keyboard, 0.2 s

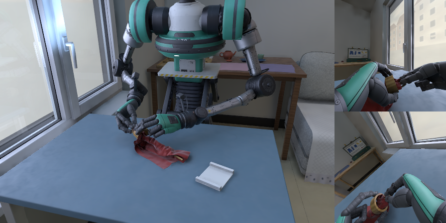R -142 405 822, 43 43 -79, -90 15 -41, 0, tips 14 39 125, 23 48 125, 6 58 127, -10 42 59, -22 40 53. L -102 411 796, -86 52 1, 37 60 71, 46, tips 14 -16 124, 23 -77 125, 6 -77 125, -11 -43 56, -22 -42 51. Base. Camera 478, -1 39 92, 100 3 0

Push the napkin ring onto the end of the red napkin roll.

R> thumb 0 -10 1 index 2 11 1 middle 0 9 1 ring 0 -1 4 little -1 0 3 L> x15 index 1 -1 1
